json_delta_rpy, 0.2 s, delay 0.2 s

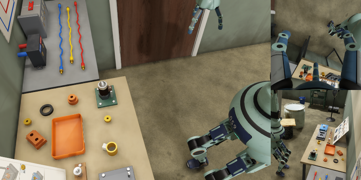R 107 -409 236, 0 0 -100, 0 100 0, 142, tips 0 -82 147, 71 41 147, -71 41 147. Base. Camera 573 318 794, -13 -60 -79, -98 22 0

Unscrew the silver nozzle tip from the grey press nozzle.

{"base": {"forward": 12.0, "left": 0.0, "turn_left": 0.0}}
